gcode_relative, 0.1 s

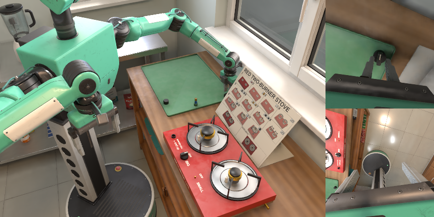R 422 -300 483, -1 0 -100, -30 -95 0, 110. L 517 628 46, 0 0 -100, 84 -54 0, 28. Base. Camera 876 -677 1055, -40 65 -65, 87 49 -6

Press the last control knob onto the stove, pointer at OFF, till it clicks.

T2 G91 G1 X0.8 Y-0.3 Z-4.7
